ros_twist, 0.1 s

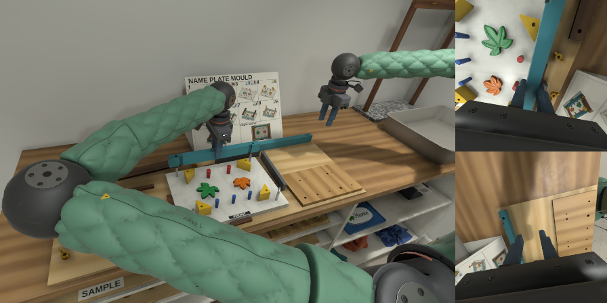R 683 -126 181, 0 0 -100, -100 -4 0, 33. L 679 316 110, 0 0 -100, 100 3 0, 21. Camera 26 570 647, 73 -33 -60, -35 -93 9

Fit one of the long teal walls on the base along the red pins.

right_twist: {linear: {x: 0.000, y: 0.000, z: 0.000}, angular: {x: 0.00, y: 0.00, z: 0.00}}
right_gripper: {position: 0.033}
left_twist: {linear: {x: 0.001, y: 0.000, z: -0.023}, angular: {x: 0.00, y: 0.00, z: 0.00}}
left_gripper: {position: 0.000}
